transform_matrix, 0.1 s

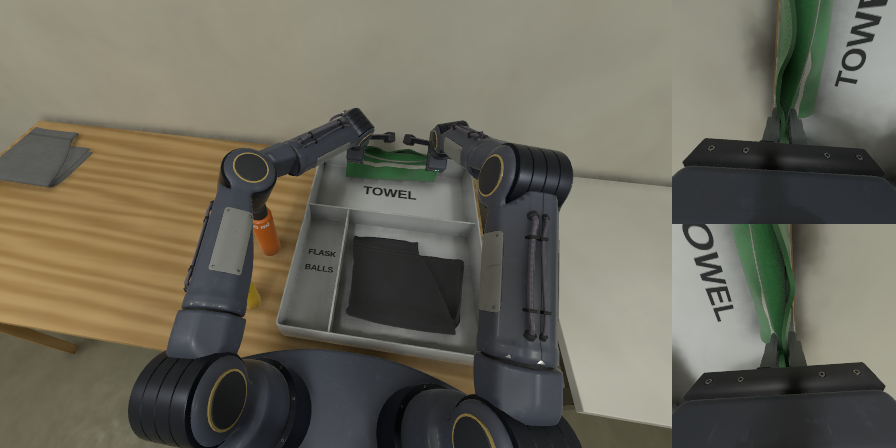R 773 -179 133, 58 -1 -82, 82 -1 58, 12. L 778 43 134, 58 -1 -82, -82 1 -58, 11. Base. Head 8 55. Camera 47 10 777, 57 8 -82, 14 -99 0
right matrix: 0.020 0.817 0.576 0.773 1.000 -0.015 -0.014 -0.179 -0.003 0.576 -0.817 0.133; gripper: 0.012
left matrix: -0.016 -0.816 0.578 0.778 -1.000 0.010 -0.013 0.043 0.004 -0.578 -0.816 0.134; gripper: 0.011
base: 0.000 0.000 0.000
head: 0.139 0.959

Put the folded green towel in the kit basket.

right matrix: 0.011 0.829 0.560 0.768 1.000 -0.011 -0.003 -0.179 0.003 0.560 -0.829 0.126; gripper: 0.006
left matrix: -0.016 -0.827 0.562 0.771 -1.000 0.014 -0.007 0.044 -0.002 -0.562 -0.827 0.127; gripper: 0.006
head: 0.137 0.959
